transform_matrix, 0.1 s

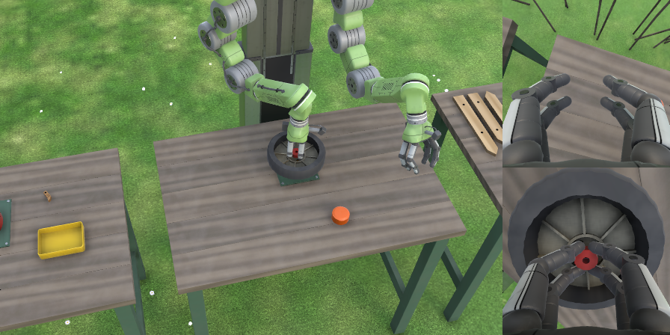R 370 -49 88, 0 0 -100, 92 -40 0, 4, tips 20 -9 145, 18 11 145, -18 9 145, -18 -9 146. L 593 287 187, 46 8 -88, 27 -96 5, 45, tips 18 30 146, 18 -30 146, -18 -30 146, -18 30 147. Base. Camera 1602 -488 1593, -62 14 -77, 23 97 0
right matrix: 0.401 0.916 -0.001 0.370 0.916 -0.401 -0.001 -0.049 -0.002 -0.001 -1.000 0.088; gripper: 0.004; thumb: 0.020 -0.009 0.145; index: 0.018 0.011 0.145; middle: -0.018 0.009 0.145; ring: -0.018 -0.009 0.146
left matrix: 0.845 0.266 0.463 0.593 0.259 -0.963 0.080 0.287 0.467 0.052 -0.883 0.187; gripper: 0.045; thumb: 0.018 0.030 0.146; index: 0.018 -0.030 0.146; middle: -0.018 -0.030 0.146; ring: -0.018 0.030 0.147
base: 0.000 0.000 0.000

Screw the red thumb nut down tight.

right matrix: 0.401 0.916 0.000 0.369 0.916 -0.401 0.000 -0.048 0.000 -0.001 -1.000 0.090; gripper: 0.013; thumb: 0.019 -0.017 0.145; index: 0.018 0.017 0.145; middle: -0.018 0.016 0.145; ring: -0.018 -0.016 0.146
left matrix: 0.845 0.266 0.464 0.593 0.259 -0.963 0.080 0.287 0.468 0.053 -0.882 0.188; thumb: 0.018 0.031 0.146; ring: -0.018 0.030 0.146
